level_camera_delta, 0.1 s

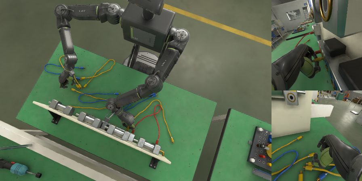R -465 1199 322, 19 90 -39, -91 1 -41, 14, tips 17 27 106, 17 68 107, 6 43 74, -10 41 66, -21 39 59. L -46 1214 34, 8 86 -50, -91 26 31, 2, tips 17 -35 106, 18 -57 108, 6 -46 62, -10 -43 56, -22 -42 51. Base. Camera 2110, 0 97 24, 100 0 0

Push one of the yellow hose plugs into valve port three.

R500500499500500500499t500500500i500501500m500500500r500500500l500500500 L500500498500500500498t504480488i504519486m500500500r500500500l500500500 B500500500
